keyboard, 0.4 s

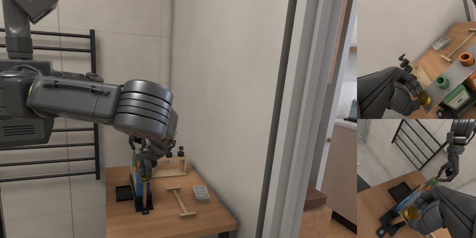R -96 387 744, 1 100 -1, -50 1 87, 13, tips 12 27 104, 19 57 105, 5 49 104, -8 36 47, -18 35 42. L -170 378 968, 0 100 0, -96 0 -27, 7, tips 4 -32 102, 20 -52 105, 5 -51 104, -8 -34 48, -18 -34 44. Base. Camera 517, 1 23 97, 100 -4 0

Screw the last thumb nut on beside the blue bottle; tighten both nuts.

R> a1 s1 e31 x13 thumb 0 1 -1 L> d1 r3 s1 z24 thumb 0 16 2 index 0 -12 1 middle 0 -10 1 ring 0 1 7 little 0 1 6
